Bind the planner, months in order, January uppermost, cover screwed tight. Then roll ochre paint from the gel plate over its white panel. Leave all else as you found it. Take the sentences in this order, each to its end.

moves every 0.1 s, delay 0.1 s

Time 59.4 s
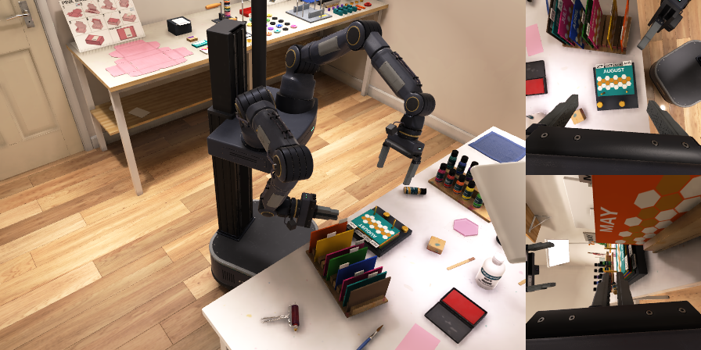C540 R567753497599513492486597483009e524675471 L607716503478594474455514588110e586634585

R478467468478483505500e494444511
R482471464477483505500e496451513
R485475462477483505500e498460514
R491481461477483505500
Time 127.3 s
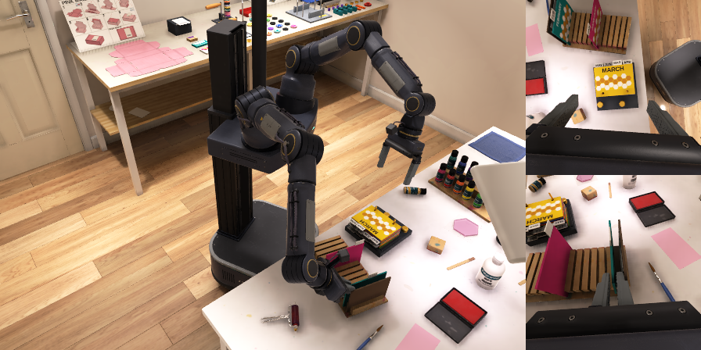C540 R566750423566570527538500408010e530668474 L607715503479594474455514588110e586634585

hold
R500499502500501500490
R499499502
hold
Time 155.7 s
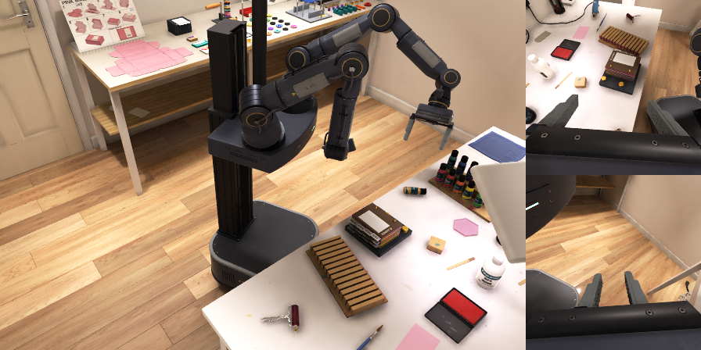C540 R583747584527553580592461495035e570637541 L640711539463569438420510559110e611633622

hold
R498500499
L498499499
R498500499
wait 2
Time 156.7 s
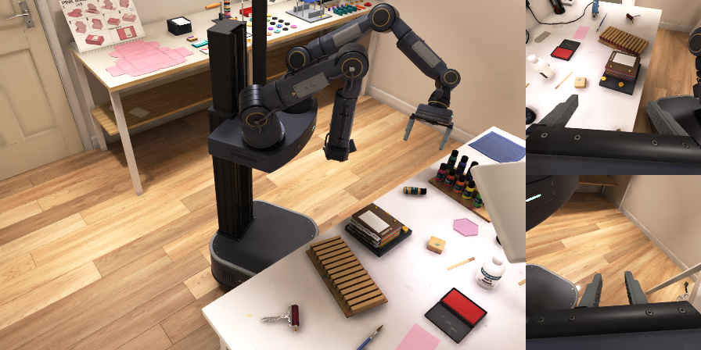C540 R583748582526555579591458500035e570637541 L640710538463569438420510559110e611633622

R515522461479476480500e504505510
R517522454476471478500e504505512
R520519448474467477500e503503512
R521515446474465478500e503504510
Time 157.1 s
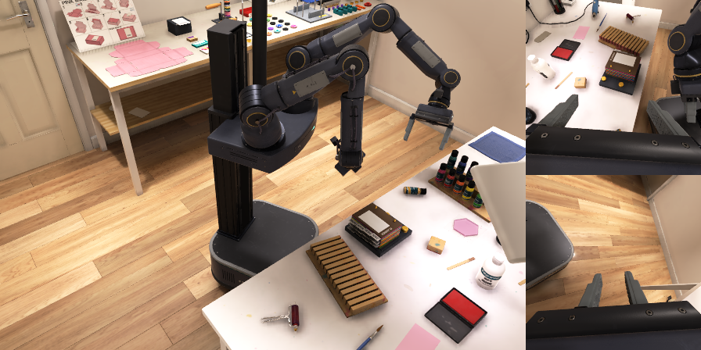C540 R590757566518572568567441545035e571639544 L640711538463569438420510559110e611633622

R521509444475463481500e503503510
R522503443475462483500e502503511
R523497443475461485500e501502512 L499500501
R523491443475460488500e501502512
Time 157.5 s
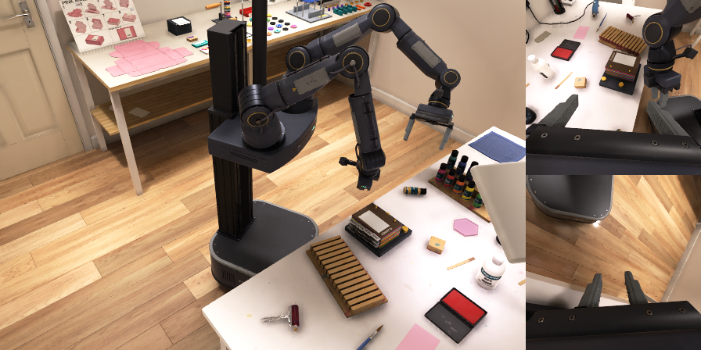C540 R599760543509589546515454587035e572640548 L640711538463569438420510559110e611633622

R523484443475461491500e501501513
R523479444475461494500e501502513 L499499500
R521476451478465497500e501502512
R518476460481471499500e501502510
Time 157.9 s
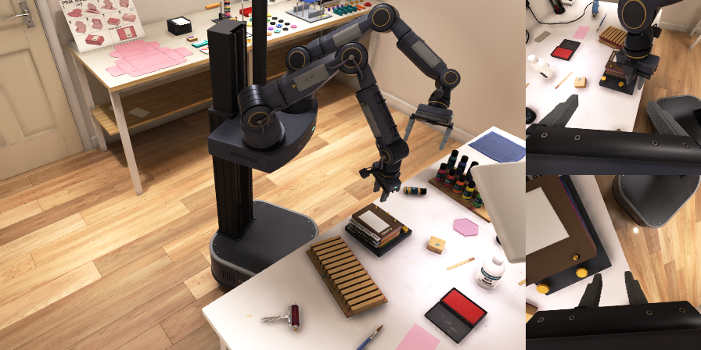C540 R609753519502599515459487590035e572640553 L640711538463569438420510559110e611633622

R511482475488482500500e501502507
R505490487493491500500
R501496495497496500500
R500499499499499500500
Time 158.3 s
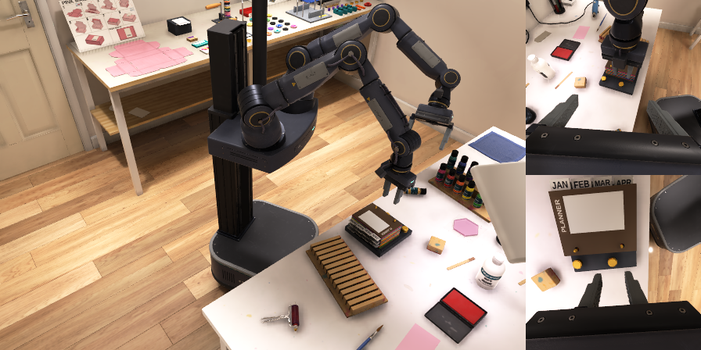C540 R614747510500600500439500579035e572640556 L640711538463569438420510559110e611633622

hold
hold
R498502500
R498505500500501500500
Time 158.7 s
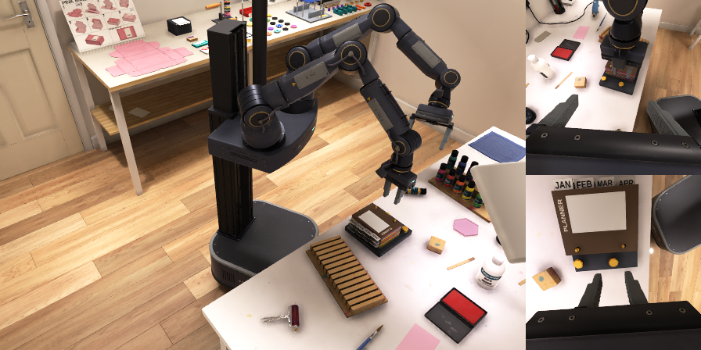C540 R614747510500600500439500579035e572641556 L640711538463569438420510559110e611633622

R498514501
R499522501500502500500
R499530500
R499534500
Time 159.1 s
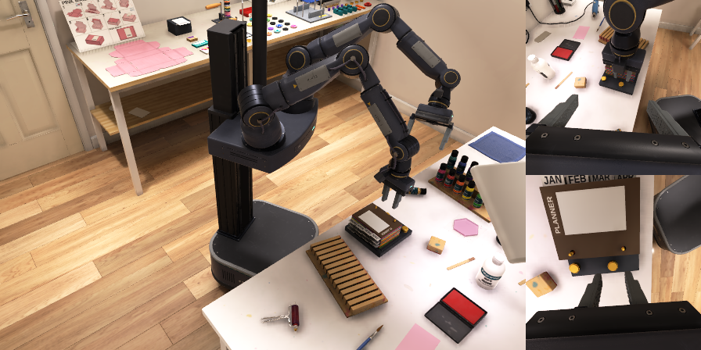C540 R614754510500600500441500580035e574644555 L640711538463569438420510559110e611633622

R499533500e510523494
R499528500e508521495
R499517500e505514497
R499509500e503509498
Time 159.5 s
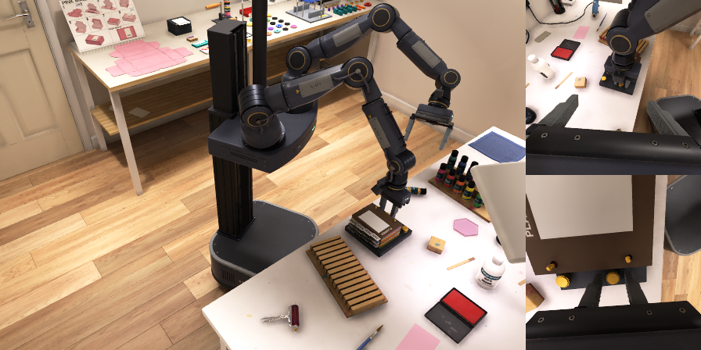C540 R614767510500600500441500581035e578652553 L640711538463569438420510559110e611633622

Re502504499
R499501501500500499464
hold
hold
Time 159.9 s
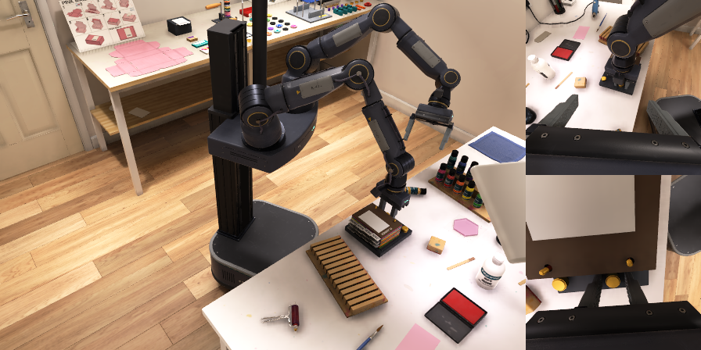C540 R614769510500600500441500580035e578654553 L640711538463569438420510559110e611633622

hold
hold
hold
R499499500
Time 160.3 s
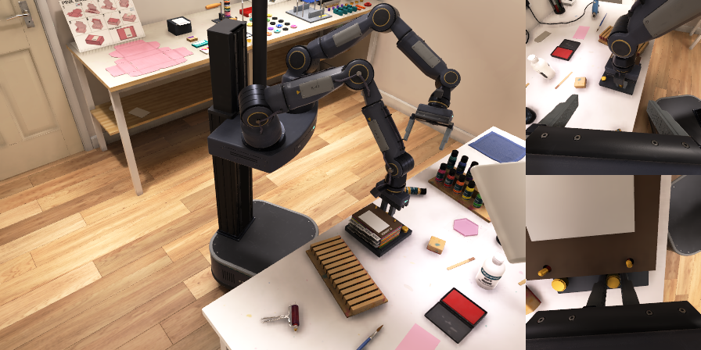C540 R614769510500600500441500580020e578654552 L640711538463569438420510559110e611633622

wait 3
R499498500
R499496500
R499491500
R499480500
R499467500
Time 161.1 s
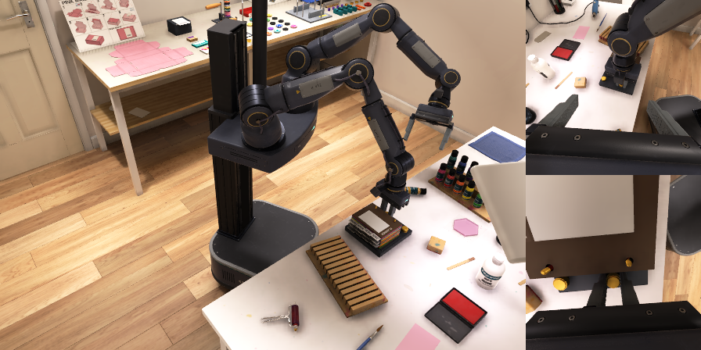C540 R614767510500600500441500580019e578653553 L640711538463569438420510559110e611633622

R499457500e490477507
R498455500500499501500e488477509
R496460500500494501500e488478505
R491472498500487500500e490481499
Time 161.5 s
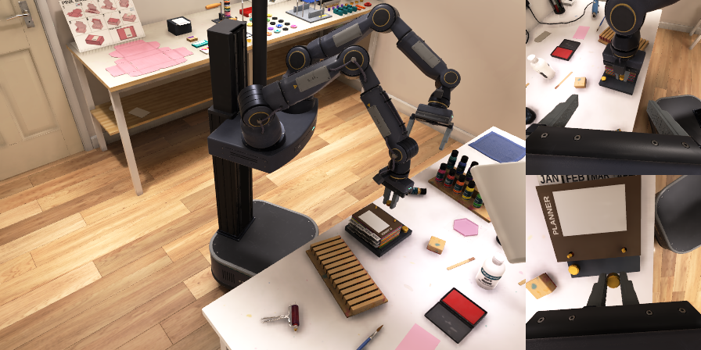C540 R614752510500600500440500580019e573643556 L640711538462569438420510559110e611633622

R483484496501475500500e489480492
R477494495501463500500e488480485
R475499495500456500500e488482480
R478499496500453500500e487483479
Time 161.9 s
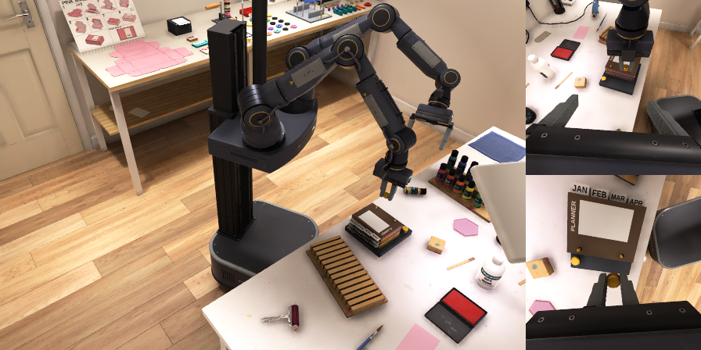C540 R608744509500600501418500557019e568634553 L640711538463569438420510559110e611633622

R486499498500456500500e490488480
R493500499500460500500e493492483
R497500500500471500500e496496489
R499499500500484500500
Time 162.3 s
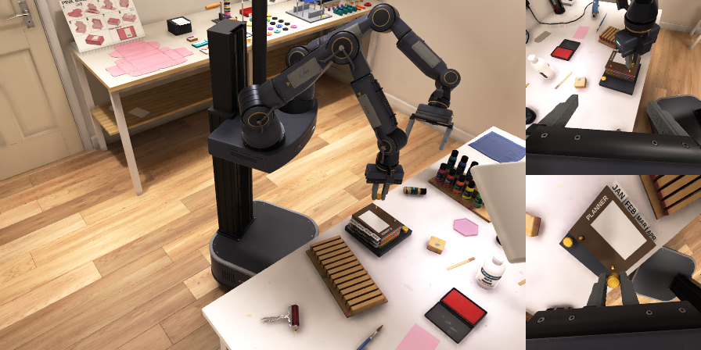C540 R602744507500600500400500498019e564628545 L640711538463569438420510559110e611633622

R499499500500493500500
hold
hold
hold
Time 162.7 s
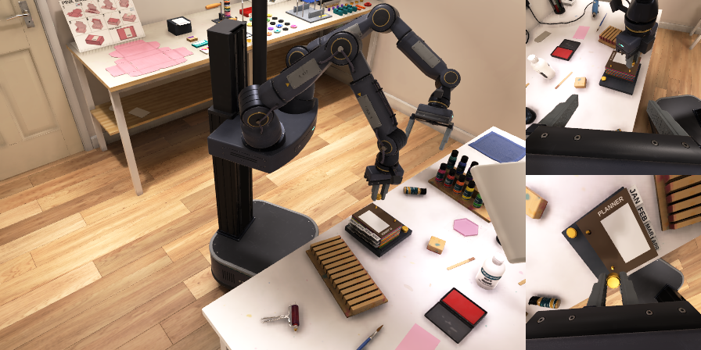C540 R601744507500600500402500483019e563627543 L640711538463569438420510559110e611633622

R500501500
R501506500
R501511500
R500515500
R499516500
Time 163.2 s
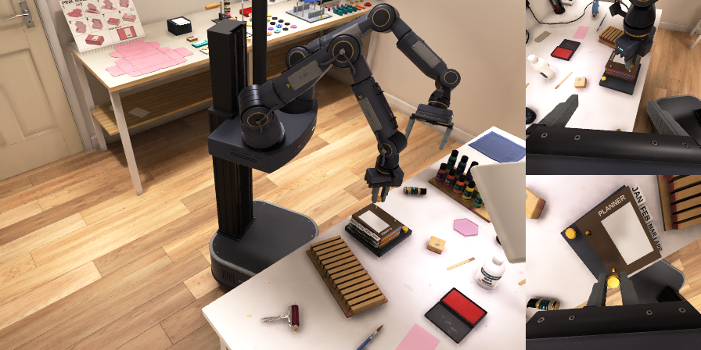C540 R602747507500600500401500483019e564629543 L640711538463569438420510559110e611633622

R499513500
R499509500
R499505501
R499503501
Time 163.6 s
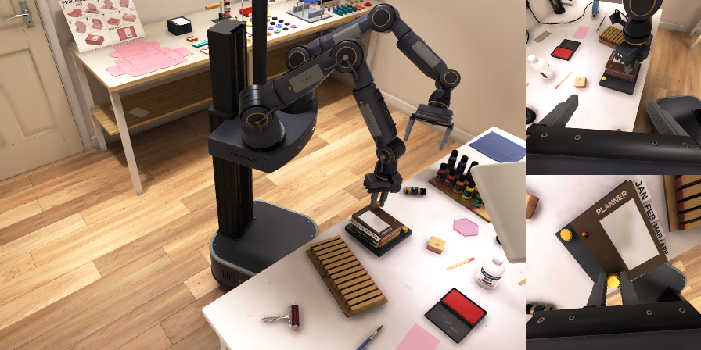C540 R602753507500600500401500483019e567632541 L640711538463569438420510559110e611633622

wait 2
R499499500
hold
R499499500500502499500
R499500500500513499500
